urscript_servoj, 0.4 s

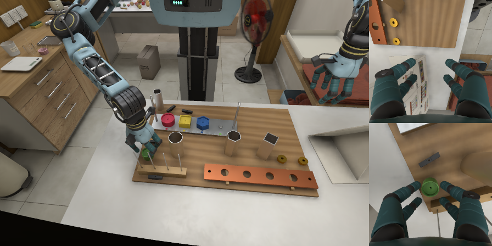R joints 66 28 -90 80 71 -75 -21, 493 -115 63, -1 0 -100, 25 97 0, 36, tips 19 -26 132, 19 26 131, -19 27 131, -19 -26 131. L joints 92 111 -102 126 -96 82 -159, 296 448 201, 0 -1 -100, -100 -10 0, 55, tips 18 36 130, 19 -36 131, -19 -36 131, -19 36 131. Torso joints 784. Base. Camera 816 98 608, -63 -14 -76, -16 99 -4
servoj([1.1541, 0.4890, -1.5756, 1.4016, 1.2409, -1.3166, -0.3599]) # right
rq_move(173) # right
set_thumb([0.019, -0.026, 0.132]) # right
set_index([0.019, 0.026, 0.131]) # right
set_middle([-0.019, 0.027, 0.131]) # right
set_ring([-0.019, -0.026, 0.131]) # right
servoj([1.6056, 1.9439, -1.7723, 2.2066, -1.6774, 1.4366, -2.7728]) # left
rq_move(128) # left
set_thumb([0.018, 0.036, 0.130]) # left
set_index([0.019, -0.036, 0.131]) # left
set_middle([-0.019, -0.036, 0.131]) # left
set_ring([-0.019, 0.036, 0.131]) # left
set_torso([0.784])
set_base([0.000, 0.000, 0.0000])

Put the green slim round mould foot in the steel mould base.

servoj([1.1499, 0.4862, -1.5795, 1.3976, 1.2325, -1.3082, -0.3585]) # right
set_index([0.019, 0.026, 0.132]) # right
set_middle([-0.019, 0.027, 0.132]) # right
set_ring([-0.019, -0.026, 0.132]) # right
servoj([1.5706, 1.9480, -1.7630, 2.1971, -1.6861, 1.4138, -2.7843]) # left
set_torso([0.783])
set_base([0.000, 0.000, 0.0002])
